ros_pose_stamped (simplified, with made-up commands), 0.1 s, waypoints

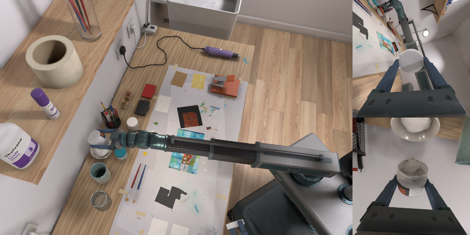R 808 -764 151, 76 -60 -27, 62 78 0, 66. L 486 -140 216, -26 -97 0, -25 7 97, 66. Camera 741 -158 1252, -25 -41 -88, -87 50 1
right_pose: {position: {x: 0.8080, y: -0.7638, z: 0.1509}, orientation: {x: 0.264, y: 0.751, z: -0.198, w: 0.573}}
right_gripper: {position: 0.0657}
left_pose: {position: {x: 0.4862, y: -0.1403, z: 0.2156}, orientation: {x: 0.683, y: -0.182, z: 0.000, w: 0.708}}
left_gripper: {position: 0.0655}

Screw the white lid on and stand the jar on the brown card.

right_pose: {position: {x: 0.8055, y: -0.7612, z: 0.1469}, orientation: {x: 0.265, y: 0.756, z: -0.196, w: 0.566}}
right_gripper: {position: 0.0562}
left_pose: {position: {x: 0.4865, y: -0.1397, z: 0.2158}, orientation: {x: 0.683, y: -0.182, z: 0.000, w: 0.708}}
left_gripper: {position: 0.0556}
